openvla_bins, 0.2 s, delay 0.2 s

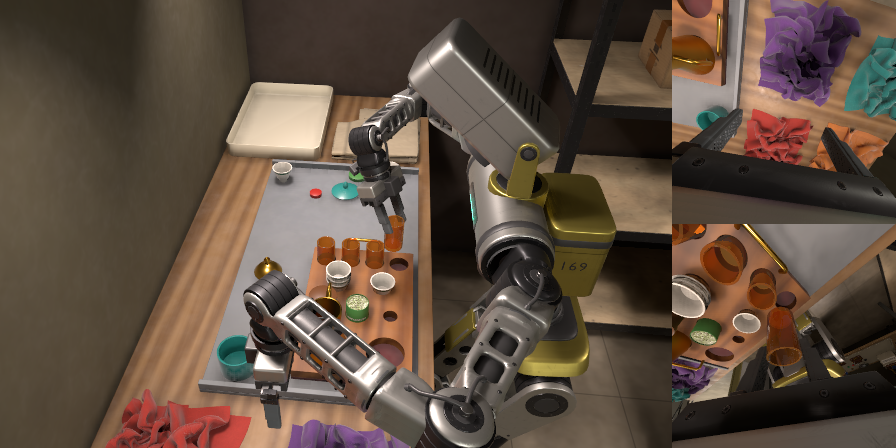R 135 -3 1374, 34 86 37, 63 -50 59, 43. L -88 261 946, 0 76 65, -10 64 -76, 110. Base. Camera 1063, 0 -76 -65

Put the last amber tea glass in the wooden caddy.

129 139 138 128 127 127 85 128 128 128 128 128 128 255 128 128 128
